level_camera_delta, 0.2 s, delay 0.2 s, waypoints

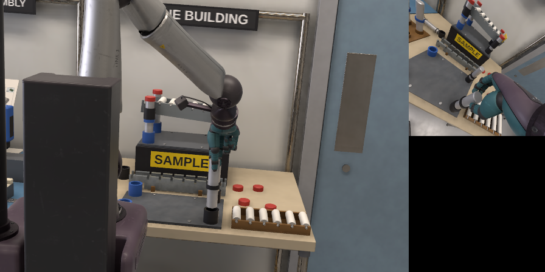R 54 380 1279, 1 100 1, 6 -1 100, 20, tips 15 30 124, 24 66 125, 6 65 125, -10 43 56, -22 42 51. Camera 1408, 2 23 97, 100 -7 0

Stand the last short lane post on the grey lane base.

R502514499501500501486t501513496i499492498m500494498r500499500l501500500
